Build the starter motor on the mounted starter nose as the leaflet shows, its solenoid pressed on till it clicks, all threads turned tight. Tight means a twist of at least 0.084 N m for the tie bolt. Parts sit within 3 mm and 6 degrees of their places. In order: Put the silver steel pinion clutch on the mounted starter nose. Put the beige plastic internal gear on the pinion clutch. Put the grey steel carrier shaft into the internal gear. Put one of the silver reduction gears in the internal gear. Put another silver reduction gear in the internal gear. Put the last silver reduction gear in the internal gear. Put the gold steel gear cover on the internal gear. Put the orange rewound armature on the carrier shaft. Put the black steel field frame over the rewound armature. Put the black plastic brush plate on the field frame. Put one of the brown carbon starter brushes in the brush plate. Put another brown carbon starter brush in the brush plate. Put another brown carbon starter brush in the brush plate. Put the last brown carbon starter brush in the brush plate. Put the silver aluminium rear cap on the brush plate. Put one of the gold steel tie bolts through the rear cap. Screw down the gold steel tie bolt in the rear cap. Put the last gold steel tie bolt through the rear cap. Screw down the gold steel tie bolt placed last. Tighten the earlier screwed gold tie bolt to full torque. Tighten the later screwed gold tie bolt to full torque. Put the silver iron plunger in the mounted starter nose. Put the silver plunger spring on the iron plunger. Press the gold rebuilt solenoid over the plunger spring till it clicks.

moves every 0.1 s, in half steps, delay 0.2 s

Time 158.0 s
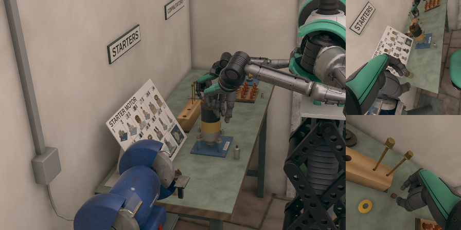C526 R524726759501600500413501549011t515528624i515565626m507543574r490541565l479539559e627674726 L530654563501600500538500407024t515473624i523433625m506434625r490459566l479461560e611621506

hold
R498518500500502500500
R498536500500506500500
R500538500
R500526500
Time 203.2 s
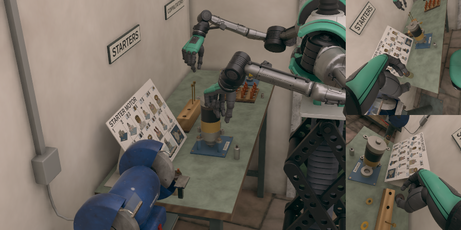C526 R513674722501600500441501419003t516532623i516556623m506544573r490540566l479539559e603650739 L530654563501600500538500407024t515473624i523433625m506434625r490459566l479461560e611621506

R485564582502514500500t500500501i500504501
R488566558500510502500
R493558527500506502500i499505501
R499538506502502500500
hold
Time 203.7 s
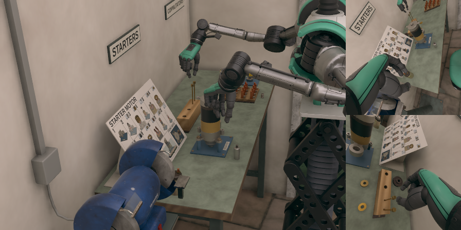C526 R510690740501600499433500426010t515529625i516564626m506544574r490540567l479539560e602651738 L530654563501600500538500407024t515473624i523433625m506434625r490459566l479461560e611621506

R500502500
hold
hold
R500502500500506500500
R500508500500514500500
R500518502500516500500
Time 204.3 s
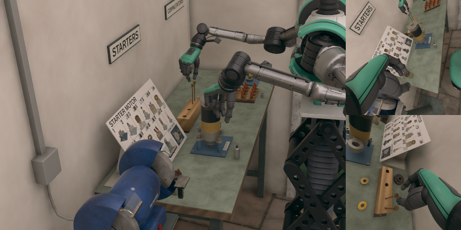C526 R510692741501600500433501426010t515529625i515565625m506544574r490540567l479539560e602651738 L530654562501600500538500407024t515473624i523433625m506434625r490459566l479461560e611621506

R500530500500512500500
R500532500500506500500
R500526500
R500514500
hold
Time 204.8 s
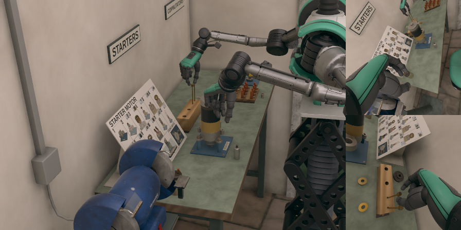C526 R510698741502600500426501433010t515529625i515565625m506544574r490540567l479539560e604654737 L530654562501600500538500407024t515473624i523433625m506434625r490459566l479461560e611621506

hold
Rt500502499
Rt500507499i500496500
Rt500506500
Ri500496500
R502500500t500503500i501495500
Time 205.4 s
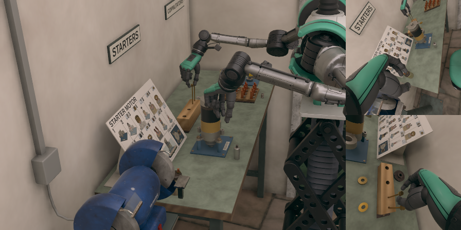C526 R510699741501600500426501433006t515533624i515563625m506544574r490540567l479539560e604654737 L530654562501600500538500407024t515473624i523433625m506434625r490459566l479461560e611621506

Rt500504500
Rt500505500i501495500
Rt500505498i500496498r500500499l500500499
Rt501509496i501491496m500500497r500500497l500500498
Rt501514494i502486494l500500497
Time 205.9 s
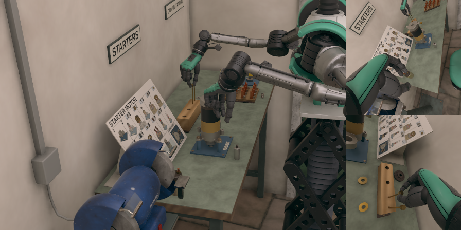C526 R510699741501600500426501433000t515536625i516559626m506544574r490540567l479539560e605654737 L530654562501600500538500407024t515473624i523433625m506434625r490459566l479461560e611621506

Ri502487495m500500497r500500497
Ri502488496m500500497r500500497l501501497
Rm500500497r500500497
Rm500500497r500500497l501501498
R500494500m500500497r500500497l500500498
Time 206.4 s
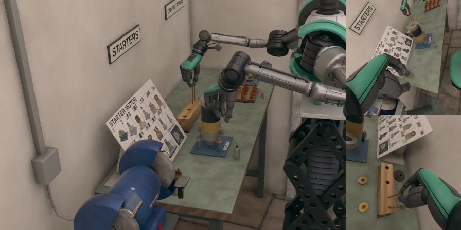C526 R510699741501600500426501433000t515537624i516558625m506544570r490540562l479540556e605654737 L530654562501600500538500407024t515473624i523433625m506434625r490459566l479461560e611621506

R500474500
R500450500t502512496m500500497r500501497l500500498
R500422500
R500402498500498500500m500500497l500501498
R501394488500494500500
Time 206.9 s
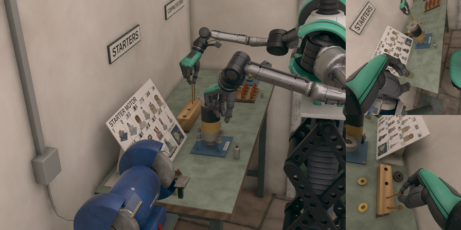C526 R510692741501600500426501433000t515537624i516558625m507544566r490540558l479540553e605652739 L530654563501600500538500407024t515473624i523433625m506434625r490459566l479461560e611621506

R501398472500488500500m500501498r499501499
R503408449500480500500e478470504
R505418431500472500500
R506426421500468500500m500500499r500501499l500501499
R505434413498464500500
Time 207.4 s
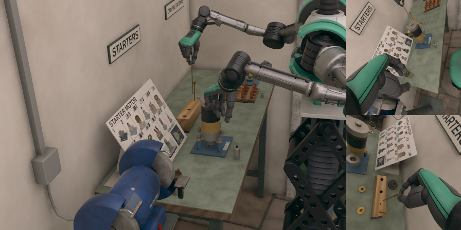C526 R510666733501600501433501425000t516537624i516558625m507545563r490542557l478541551e600644740 L530654563501600500538500407024t515473624i523433625m506434625r490459566l479461560e611620506

R505440411498464498500
R504446409500464498500
R504450407500462500500
R504454407500462500500
R506458409500464500500e461468476
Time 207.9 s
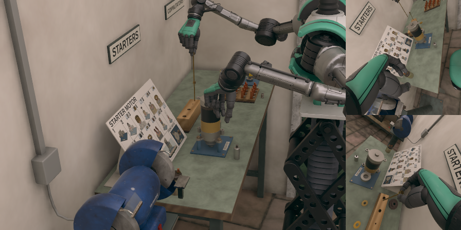C526 R511650710501600501461501408000t516537624i516558625m507545563r490542556l478542551e589640734 L530654563501600500538500407024t515473624i523433625m506434625r490459566l479461560e611620506

R506462409500464500500e463462478
R506466409500464500500e463458476
R504470409498462498500e460460468
R505474411498464500500e462462466
R505482413500466500500e465472459
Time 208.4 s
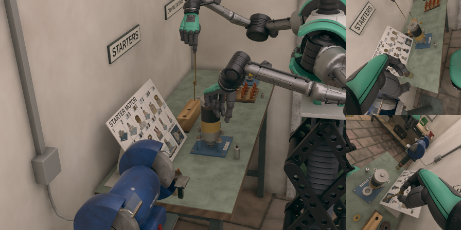C526 R513640685500600502494502400000t516537624i516558625m507545562r490542556l478542551e578630727 L530654563501600500538500407024t515473624i523433625m506434625r490459566l479461560e611620506

R504494427500470500500e472482461
R504508447498478500500
R501522472498488500500
R501532492
R500524502
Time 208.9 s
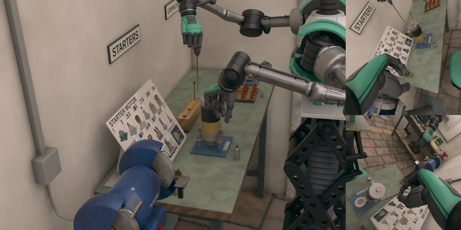C526 R514638667500600501521501402000t516537624i516558625m507545562r490542556l478542551e572627719 L530654562501600500538500407024t515473624i523433625m506434625r490459566l479461560e611620506

R500508502
hold
hold
hold
R500500502498500498500
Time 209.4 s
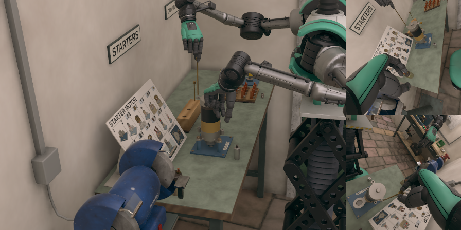C526 R513642666500600501521501402000t516537624i516558625m507545562r490542556l478542551e573629719 L530654563501600500538500407024t515473624i523433625m506434625r490459566l479461560e611620506

R498502502494500499500
R498502502
hold
hold
hold
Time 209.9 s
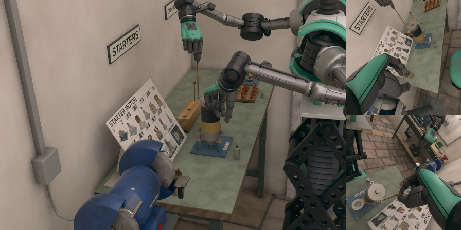C526 R513643666501600498521498402000t516537624i516558625m507545562r490542556l478542551e573630719 L530654563501600500538500407024t515473624i523433625m506434625r490459566l479461560e611620506

R502504500
R502508500
R500510500
R500508500
hold
